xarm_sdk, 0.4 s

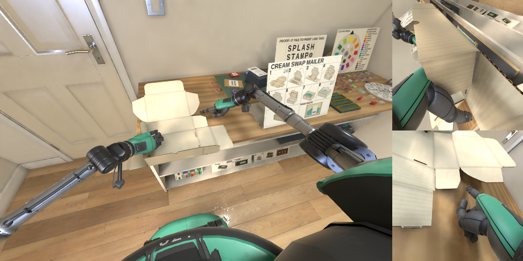R 581 -273 795, 2 8 -100, 47 88 8, 0, tips 29 84 87, 26 144 96, 5 27 83, -8 24 81, -22 39 105. L 494 93 821, 79 6 -61, 0 100 10, 75, tips 15 -1 125, 18 -92 125, 4 -90 125, -12 -86 122, -28 -88 109. Base. Head -14 45. Camera 123 -21 1307, 61 -17 -78, -24 -97 3
right.set_servo_cartesian([581.0, -272.7, 794.7, 175.2, -1.2, 151.6])
right.set_gripper_position(0)
right.move_thumb(29.4, 83.5, 87.4)
right.move_index(26.4, 144.3, 96.2)
right.move_middle(5.4, 27.3, 83.1)
right.move_ring(-8.0, 23.7, 81.0)
right.move_little(-21.6, 39.3, 104.7)
left.set_servo_cartesian([493.6, 93.5, 821.0, 170.9, 51.7, 172.6])
left.set_gripper_position(664)
left.move_thumb(14.9, -0.9, 124.7)
left.move_index(18.3, -91.7, 124.7)
left.move_middle(4.1, -90.1, 125.1)
left.move_ring(-12.2, -85.9, 121.6)
left.move_little(-27.6, -87.8, 109.0)
base.move(0.0, 0.0, 0.0)
head.move(-14.1, 44.9)

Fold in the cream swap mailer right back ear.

right.set_servo_cartesian([594.1, -209.0, 787.2, 170.5, 2.8, 165.2])
right.move_thumb(26.9, 83.6, 87.4)
right.move_index(27.0, 146.3, 93.3)
right.move_middle(5.4, 28.7, 78.0)
right.move_ring(-8.1, 24.7, 75.3)
right.move_little(-18.6, 34.2, 100.5)
left.set_servo_cartesian([493.9, 96.7, 811.7, 169.1, 52.5, 171.6])
left.set_gripper_position(656)
left.move_thumb(15.1, -1.6, 124.8)
left.move_index(21.1, -90.7, 125.2)
left.move_middle(4.0, -90.5, 125.0)
left.move_ring(-12.2, -85.7, 121.5)
base.move(0.0, 0.1, 0.0)
head.move(-14.2, 44.9)
